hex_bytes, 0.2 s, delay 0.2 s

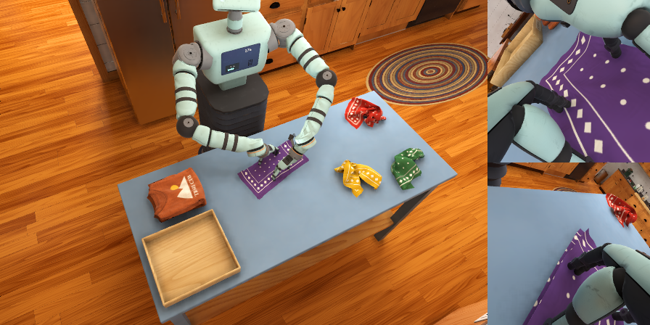R 148 1246 885, 1 100 1, 78 -2 63, 81, tips 13 -8 104, 18 86 105, 4 88 105. L 207 1246 803, -1 100 -1, 78 2 62, 81, tips 13 8 104, 18 -84 106, 3 -88 105. Base. Camera 2098, 2 82 57, 100 -3 0

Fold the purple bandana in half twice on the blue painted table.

8008008008008008006987FC8568018007A880580179F7FF8067F97FB8008008006BF7FC7B88027FF8738048018687FC800800800
